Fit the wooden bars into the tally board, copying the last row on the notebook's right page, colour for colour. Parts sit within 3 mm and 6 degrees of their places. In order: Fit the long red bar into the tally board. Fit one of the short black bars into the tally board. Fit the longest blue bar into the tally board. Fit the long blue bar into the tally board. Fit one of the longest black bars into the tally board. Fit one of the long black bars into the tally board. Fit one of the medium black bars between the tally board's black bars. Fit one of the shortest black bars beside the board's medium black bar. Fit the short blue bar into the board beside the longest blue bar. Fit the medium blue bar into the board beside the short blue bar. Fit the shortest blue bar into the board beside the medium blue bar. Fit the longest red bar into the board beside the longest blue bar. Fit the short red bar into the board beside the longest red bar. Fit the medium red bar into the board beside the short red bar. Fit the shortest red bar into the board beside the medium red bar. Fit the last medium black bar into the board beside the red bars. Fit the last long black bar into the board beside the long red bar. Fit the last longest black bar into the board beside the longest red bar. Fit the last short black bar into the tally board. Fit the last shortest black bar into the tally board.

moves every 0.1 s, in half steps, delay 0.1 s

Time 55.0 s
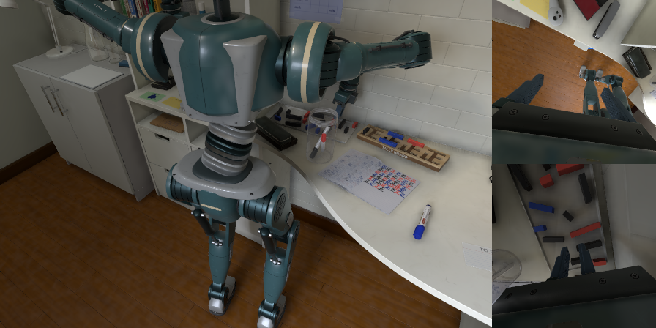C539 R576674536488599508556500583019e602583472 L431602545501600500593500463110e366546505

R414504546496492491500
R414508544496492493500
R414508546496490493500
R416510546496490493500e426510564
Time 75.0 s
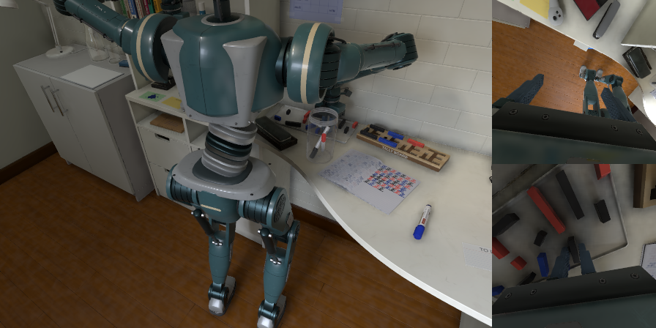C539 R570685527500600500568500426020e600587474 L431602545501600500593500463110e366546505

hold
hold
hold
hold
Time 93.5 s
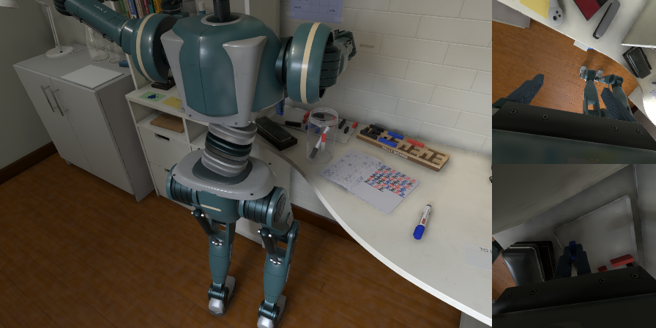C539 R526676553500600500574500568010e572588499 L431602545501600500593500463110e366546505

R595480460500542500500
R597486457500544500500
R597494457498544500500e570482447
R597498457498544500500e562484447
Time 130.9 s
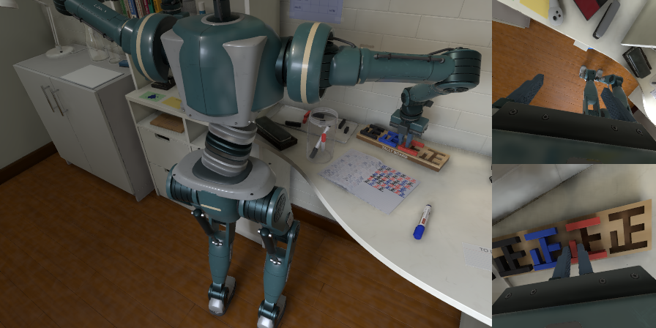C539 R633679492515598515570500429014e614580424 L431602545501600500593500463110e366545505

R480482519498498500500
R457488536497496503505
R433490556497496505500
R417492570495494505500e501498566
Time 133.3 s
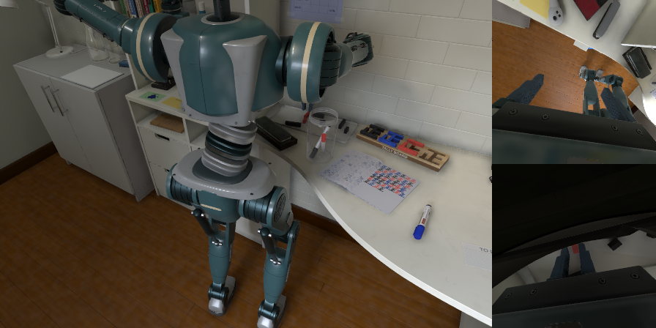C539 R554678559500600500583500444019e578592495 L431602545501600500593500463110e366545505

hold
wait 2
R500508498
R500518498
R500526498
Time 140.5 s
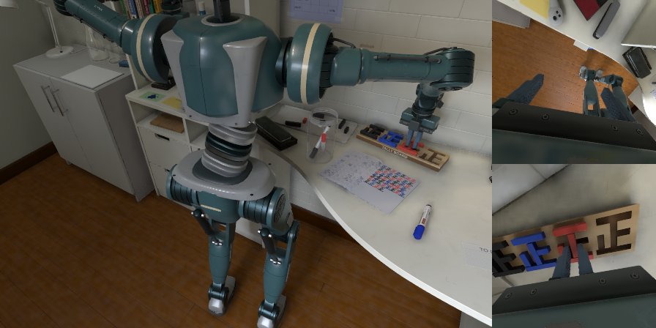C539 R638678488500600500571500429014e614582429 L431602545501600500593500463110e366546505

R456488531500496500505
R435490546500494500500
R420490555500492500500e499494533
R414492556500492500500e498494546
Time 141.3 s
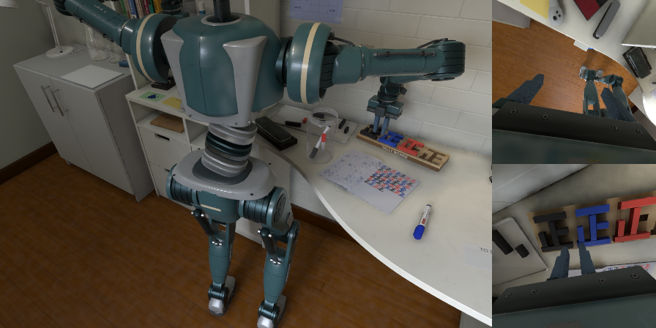C539 R608674508500600500577500436019e613581445 L431602545501600500593500463110e366546505

R414502556500492500500e483504568
R414502556500492500500
R415500558500492502500
R414500556500492502500
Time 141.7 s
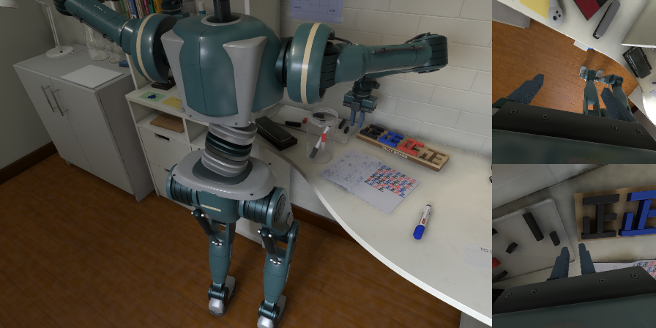C539 R590674520501600500580499440019e608582460 L431602545501600500593500463110e366546505

R414502556500492500500
R416506556500492500500e459508571
R414506556502492500500e453508572
R416508554502494500500e450512567
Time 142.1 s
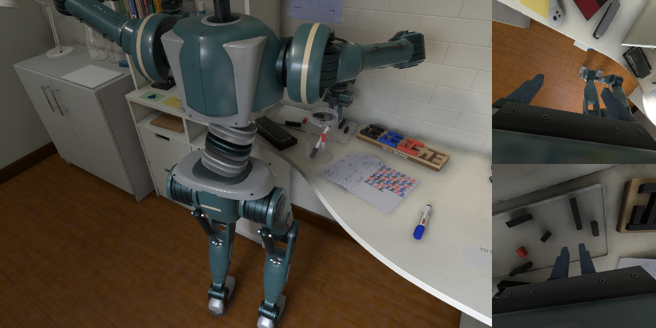C539 R572675532500600499584500445019e600585475 L431602545501600500593500463110e366545505

R416508554500494502500e446518561
R418508554500492502500e442518558
R432510542500494500500e447518547
R453508529502496500500e464508531
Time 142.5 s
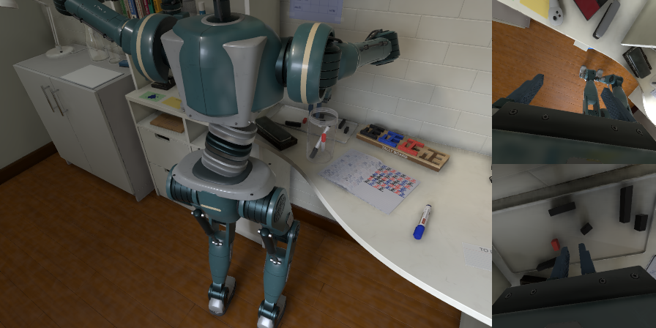C539 R554677544500600500587500450019e588588488 L431602545501600500593500463110e366545505

R475506516e479506517
R491504506
R500504500500500500500
R502504500
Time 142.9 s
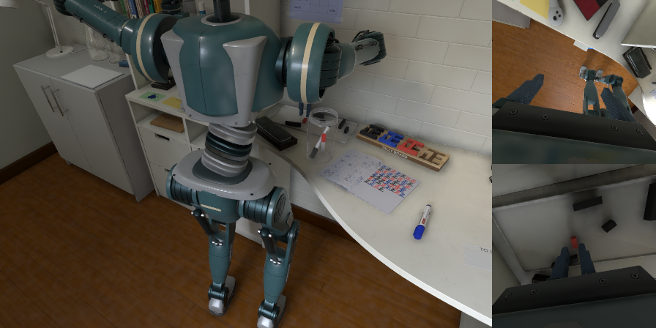C539 R549678547500600500587500451019e585589490 L431602545501600500593500463110e366545505

hold
hold
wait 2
R500508500500498500500
R502518500
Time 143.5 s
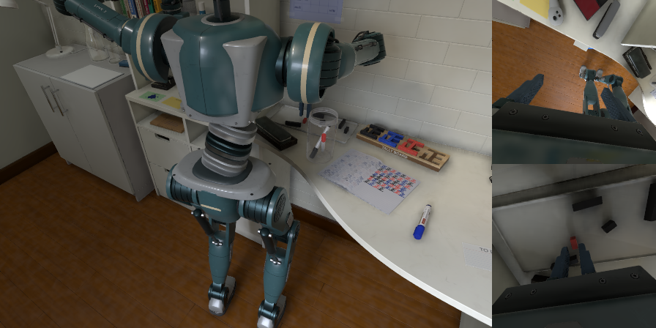C539 R549679547500600500587500451019e585590490 L431602545501600500593500463110e366545505

R502526500
R500528500
R498522500
R500512500
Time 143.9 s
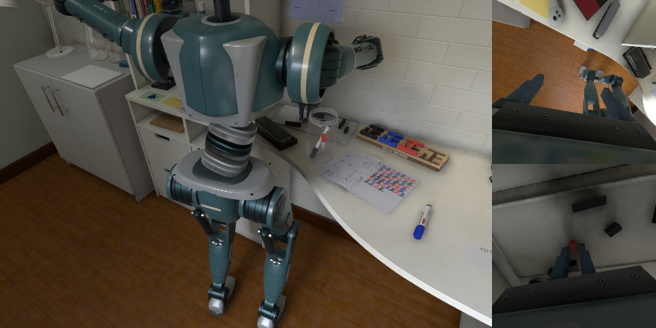C539 R549684547500600500587500452019e583593490 L431602545501600500593500463110e366545505

hold
hold
R500500500500500500481
hold
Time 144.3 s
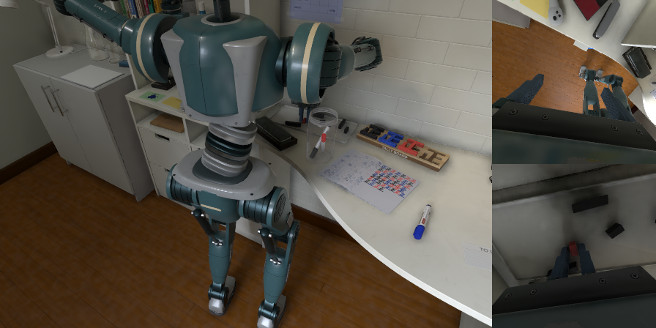C539 R550685547500600500587500452014e583594490 L431602545501600500593500463110e366545505

hold
hold
R500498500
R500492500
R500482500
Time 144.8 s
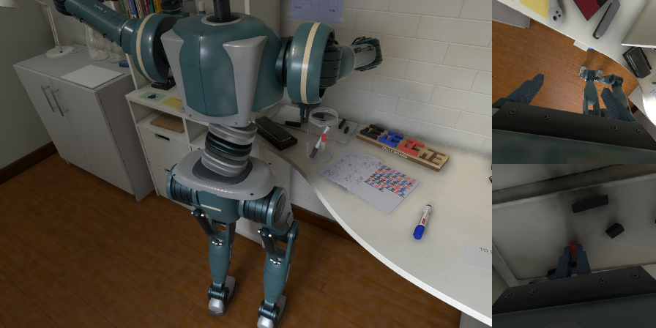C539 R550685547500600500588500452010e584593490 L431602545501600500593500463110e366545505

R500470500
R502464500
R515470493500494500500
R532478480500486500500
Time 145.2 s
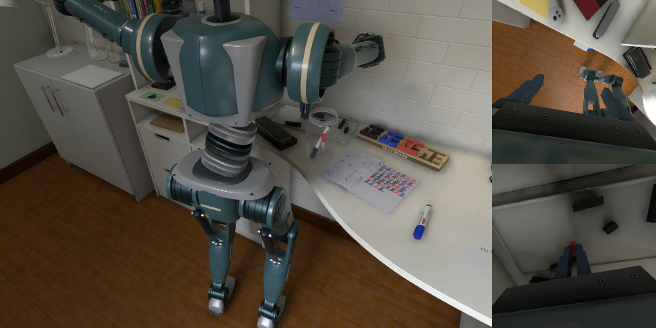C539 R550678547500600500588500452010e587590489 L431602545501600500593500463110e366545505

R560480466500478500500e547474463
R582478453498470500500e558468448
R590480447498466500500
R590486443498464500500
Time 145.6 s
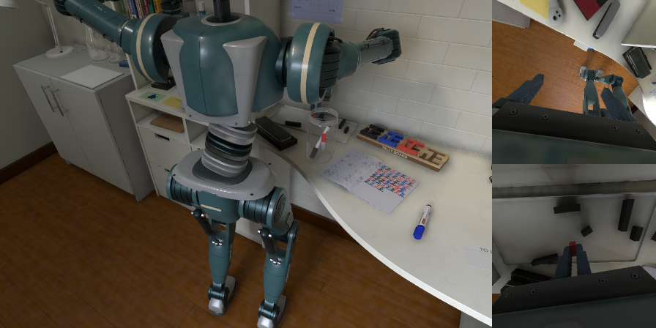C539 R564674538500600500595500469010e598584478 L431602545501600500593499463110e366546505

R590494443500464500500
R591500442500464500500
R591500442500466498500e536486432
R590500443500464498500
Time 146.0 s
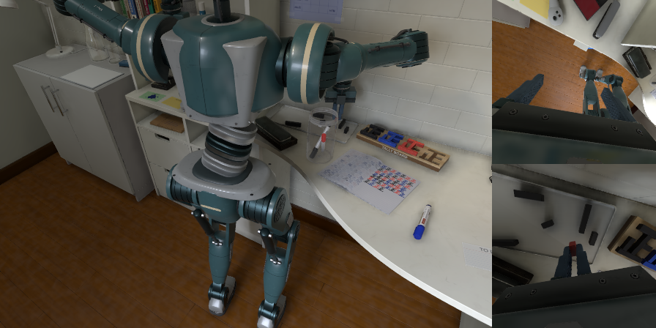C539 R583672526500600500600500495010e608582462 L431602545501600500593499463110e366546505

R590500443498464500500
R591502438498464500500
R591500440500464498500
R591500440500464498500e514492435
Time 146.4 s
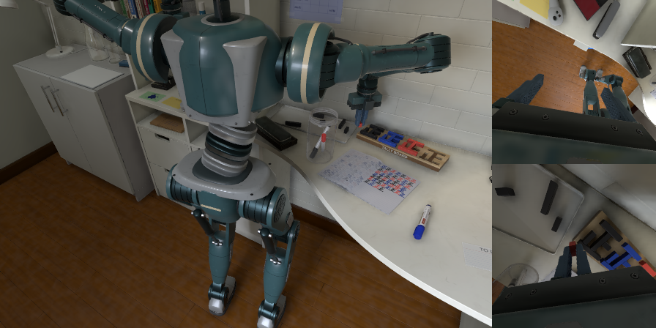C539 R603672513500600500598500522010e613581446 L431602545501600500593500463110e366546505

R589502441500464500500e510492444
R589504441500464500500
R591506440500464498500
R589508441498464498500
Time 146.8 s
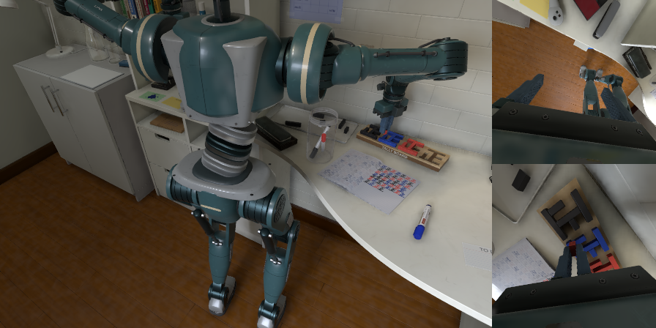C539 R622673500500600500588500547010e614580434 L431602545501600500593499463110e366546505

R588506443498464500500
R580506445500466500500
R560506458500476500500
R537504475500484498500
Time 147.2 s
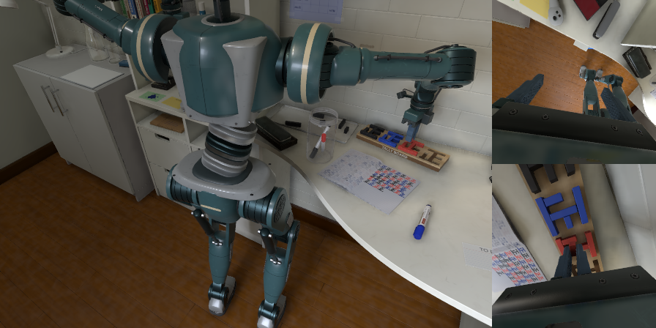C539 R640675488500600500574500567010e614581429 L431602545501600500593500463110e366546505

R516504490
R503506497
hold
hold
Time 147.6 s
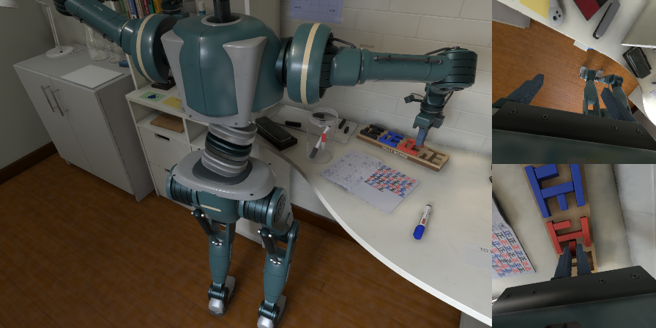C539 R643676486500600500571500571010e614582428 L431602545501600500593500463110e366546505

hold
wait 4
R500502500
R500506500
R500510500
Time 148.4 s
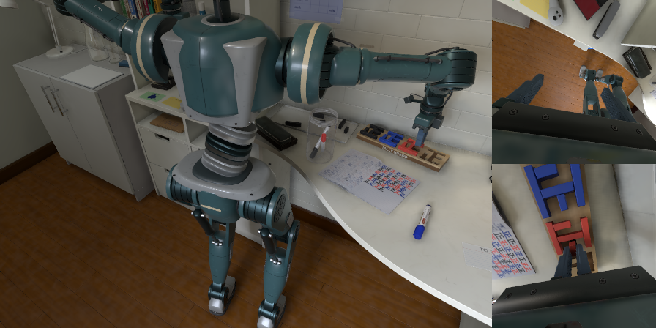C539 R643676486500600500571500570010e614582429 L431602545501600500593500463110e366546505

R500512500
R500514500e501502512
R500516500e501502514
R500514500
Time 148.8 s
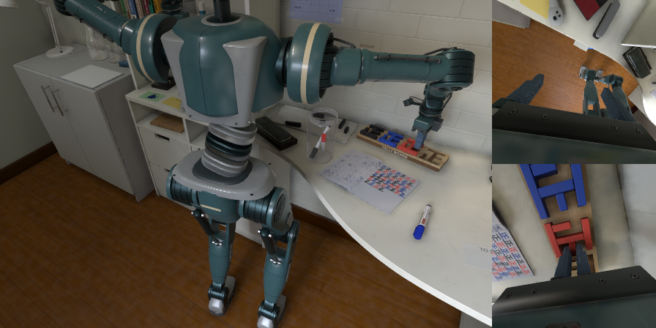C539 R643679486500600500571500570010e614582431 L431602545501600500593500463110e366546505

R500512498
R502510500
R502508502
R500504500
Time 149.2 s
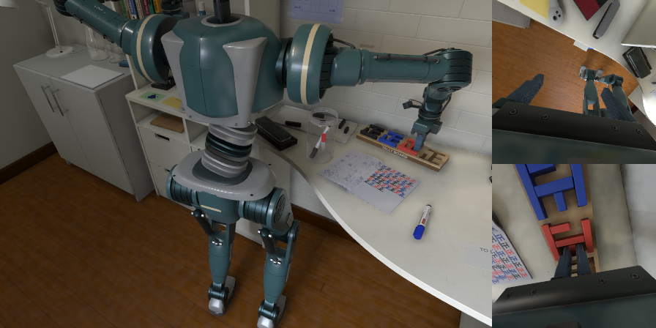C539 R643682486500600500571500570010e614583432 L431602545501600500593500463110e366546505

hold
hold
R500502500500500500510
R500502500500500500504
R500500500
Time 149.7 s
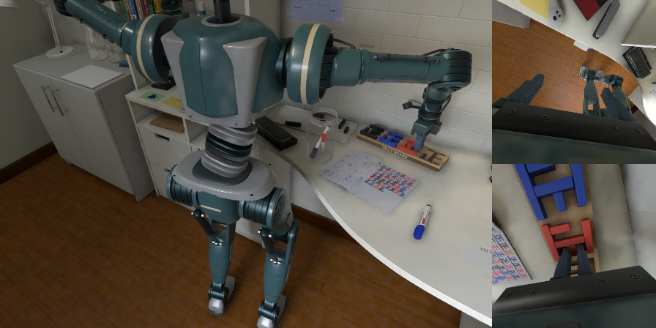C539 R643682486500600500571500570020e614583432 L431602545501600500593500463110e366546505

R500492500
R500484500
R500478500
R498474502500502502500
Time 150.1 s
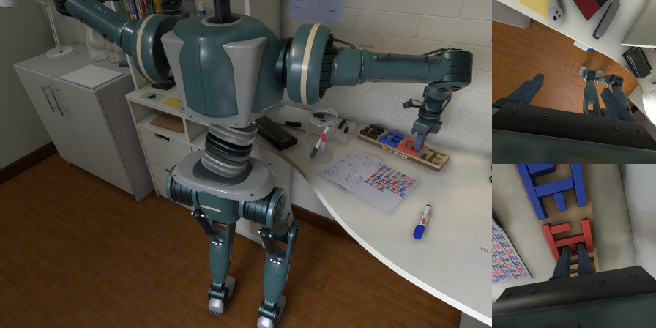C539 R643680486500600500571500571014e614582430 L431602545501600500593500463110e366546505

R487480513502506502500
R471488527503512503540
R451490546505524505540
R434488562507532505540
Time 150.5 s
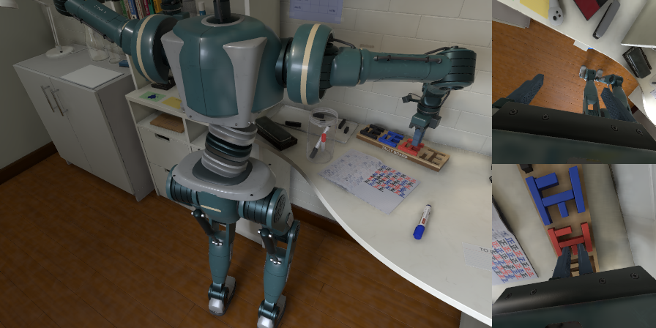C539 R639676490498600502576500565019e614581431 L431602545501600500593500463110e366546505

R425490568507536505534e499490531
R424492571510536506500
R424496571510536506500
R425500568509536504500
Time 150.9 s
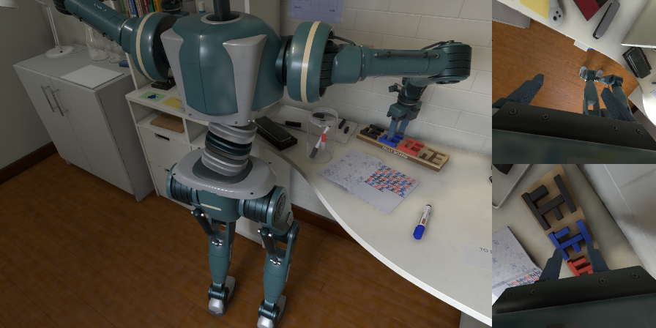C539 R623674505496600508590500543055e614581438 L431602545501600500593500463110e366545505

R426500570509536504500
R426500570509536504500e492502547
R426500570511536502500e490500554
R426500570511536502500e486502556
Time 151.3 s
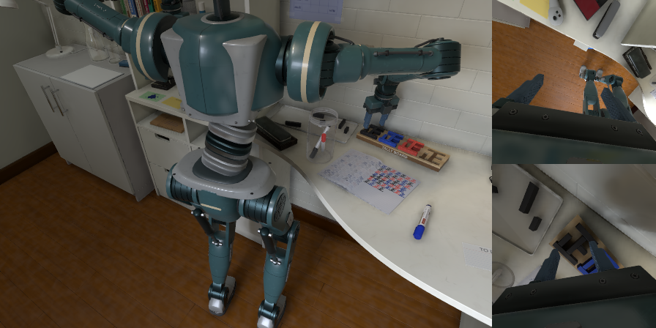C539 R607674520497599516598500518057e612581448 L431602545501600500593500463110e366545505

R425500568511536502500e483504559
R425500568510536500500e479506560
R427502568510536500500e472510568
R427504568510536500500e468512567
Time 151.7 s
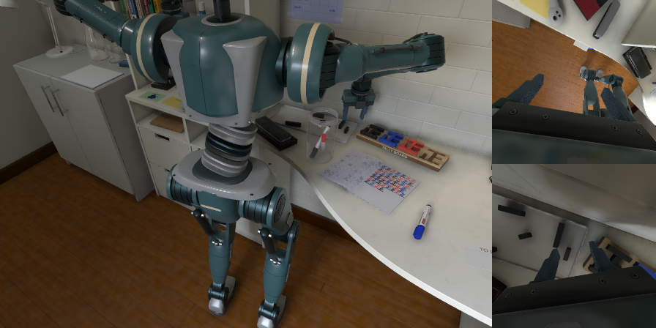C539 R591674535502597523600500492057e608583462 L431602545501600500593500463110e366545505

R427508566510536500500e462516568
R427508566510536498500e454520570
R429508565510534498500e449518571
R436508560508532498500
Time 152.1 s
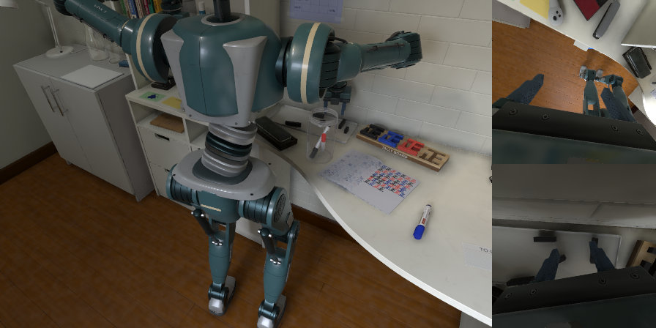C539 R575675549510595528594500466057e598587477 L431602545501600500593500463110e366546505

R453506546505524497500
R471504527503514497500
R486506511502506500500
R497506503
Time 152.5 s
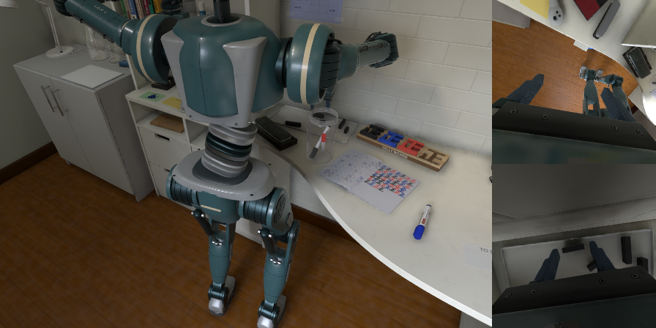C539 R566677558517594529588500452057e591589485 L431602545501600500593500463110e366546505

hold
R502502500
hold
R500500500
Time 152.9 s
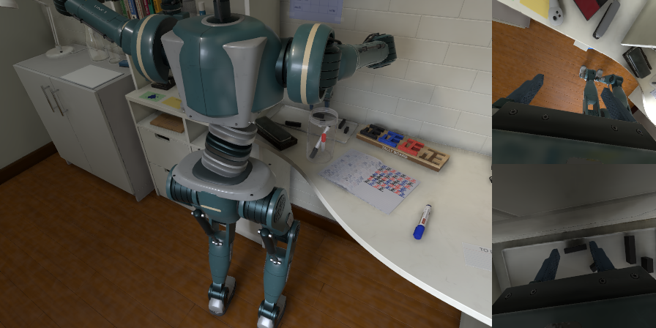C539 R566677558516594530588500452057e591590485 L431602545501600500593500463110e366546505

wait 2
R500508502
R502520502500498500500
R502528500
R502528500
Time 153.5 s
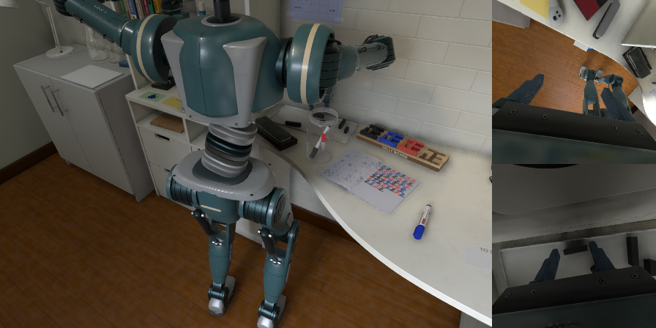C539 R567681558516594530588500452057e590592485 L431602545501600500593500463110e366546505

R498520500
R498510500
hold
R500502500
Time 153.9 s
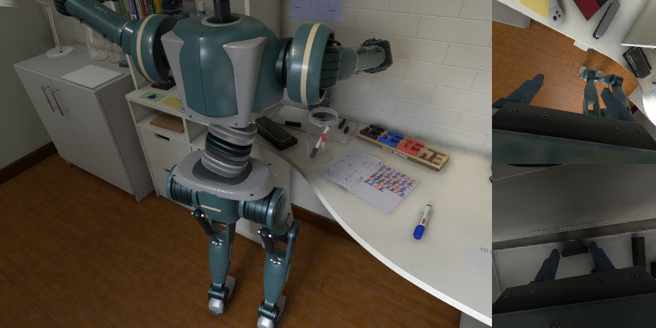C539 R566684558516594530588500453057e589594485 L431602545501600500593500463110e366546505

R500502500500500500460
R500500500500500500460
R500500500502500500460
R500500500502500500490
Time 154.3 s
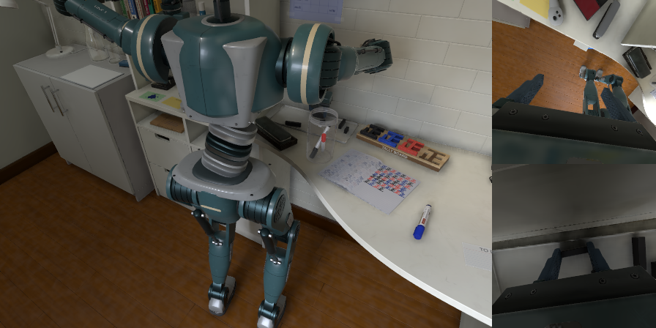C539 R566684558516594530588500453047e589594485 L431602545501600500593500463110e366546505

R502498498500500500490
R502490500498500500490
R500482500
R498472500500500500500
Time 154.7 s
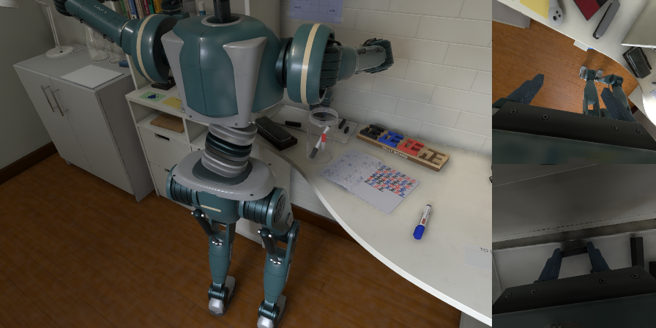C539 R567682558516594530588500453047e590593485 L431602545501600500593500463110e366546505

R502464500e511472495
R512468489500494500500
R527480473500488500500
R548484456500480500500
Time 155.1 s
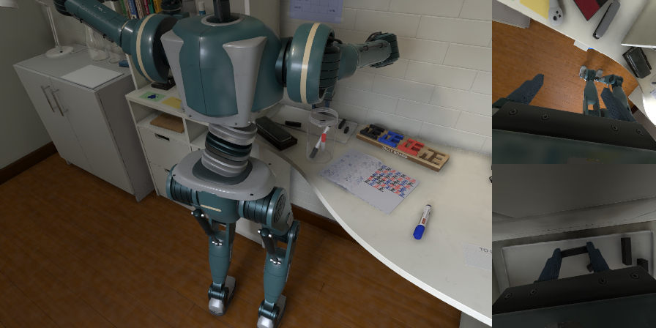C539 R569676555515594531590500457047e594588482 L430602545501600500593499463110e366546505

R564480440500474500500
R573480432500470500500
R574484430498468500500e551472417
R574492430498468500500e544474412
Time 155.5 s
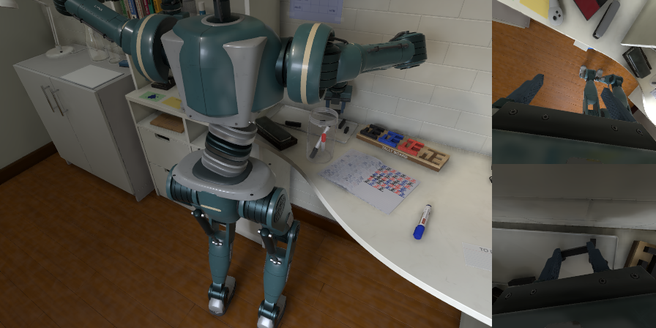C539 R584672541508594533597500477047e607583464 L431602545501600500593499463110e366546505

R574498430500468500500e536480414
R574502430500468500500
R574500430500468500500
R576500429500468500500
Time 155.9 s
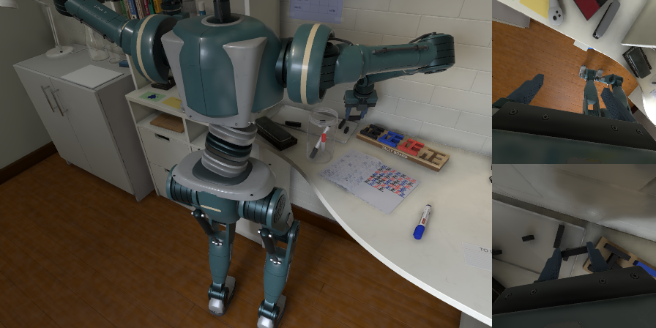C539 R600671526499594535600500500047e613580445 L431602545501600500593499463110e366546505

R576500429500468498500
R576500427498468498500
R574502428498468498500
R576502427500468500500
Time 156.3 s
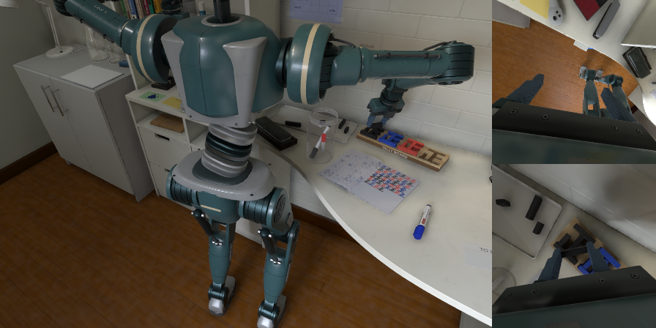C539 R616672511492594533597500523047e614580429 L431602545501600500593499463110e366546505

R576500429500466500500
R574504428500466498500e496500466
R574506430500466498500e497498478
R576508429500466498500e500502492
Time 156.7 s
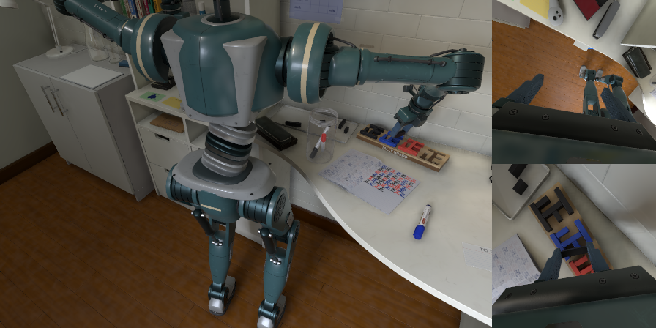C539 R632672495484594531589500546047e614580421 L431602545501600500593500463110e366545505

R576508427498468500500
R572504430500468500500
R567506435500470498500
R551506454500476498500
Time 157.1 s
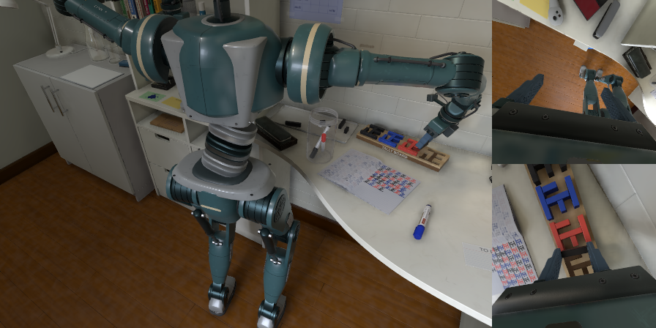C539 R648673480478594526576500565047e614582422 L431602545501600500593500463110e366546505

R530504471498484500500
R513504487
R505506495500498498500
hold
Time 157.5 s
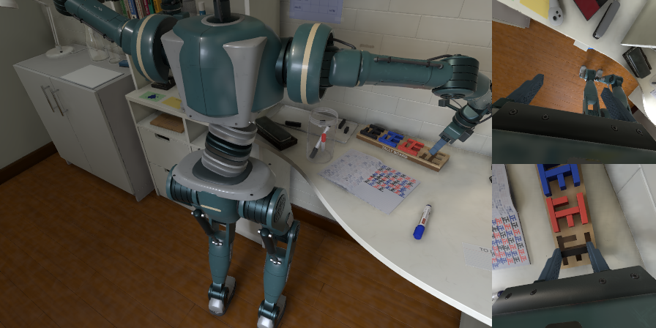C539 R652675476476594524571500570047e614584424 L431602545501600500593500463110e366546505

R500502500
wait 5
R500506500
R500512500
R500516500
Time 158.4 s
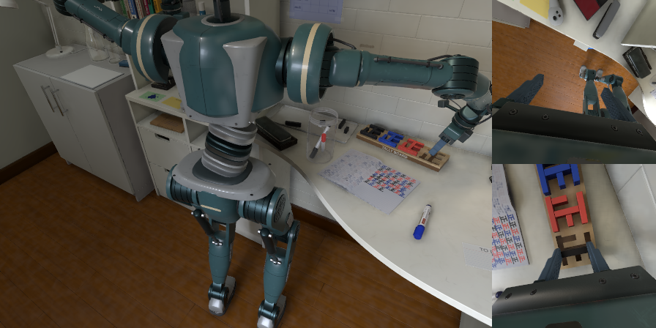C539 R652676476476594524571500570047e614585425 L431602545501600500593500463110e366546505

R500518500
R500516500
R500514500
R500510502
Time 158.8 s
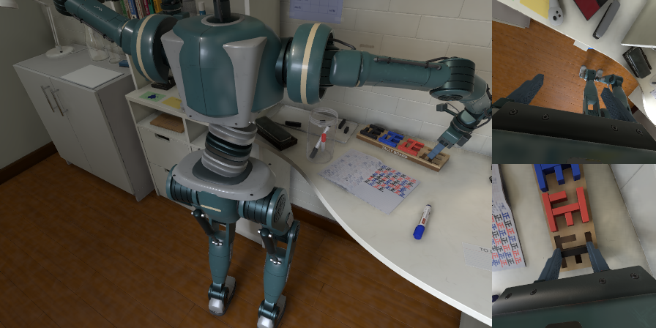C539 R652679476476594524571500570047e613587427 L431602545501600500593500463110e366546505

R500508500
R502504500
hold
hold
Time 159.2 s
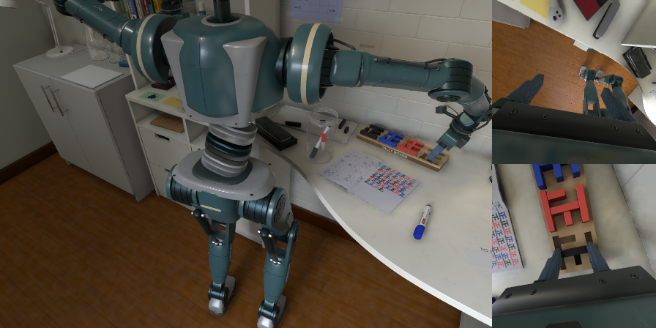C539 R652681476476594524571500570047e613588427 L431602545501600500593500463110e366546505

R500500500500500500510
R500500500500500500504
hold
hold
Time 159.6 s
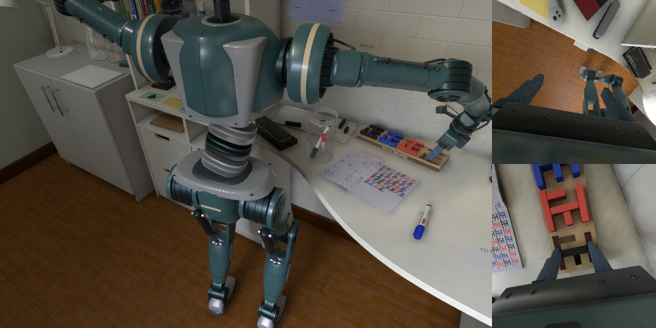C539 R652681476476594524571500570051e613588427 L431602545501600500593500463110e366546505

hold
R500494500
R500486500
R500478500
R498474500500502500500
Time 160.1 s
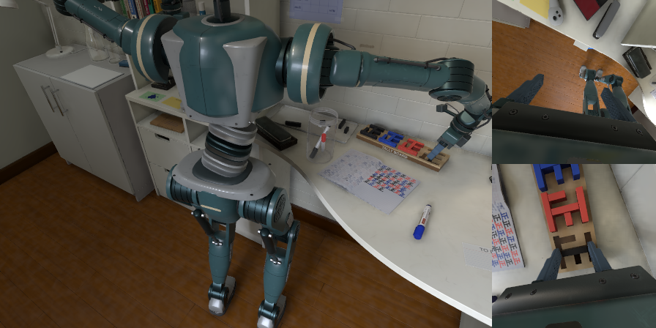C539 R652678476476594524571500570051e614586426 L431602545501600500593500463110e366546505

R487480513500508498500
R471486527497516497468
R447490545493530495500
R430488561493542495500e500476482
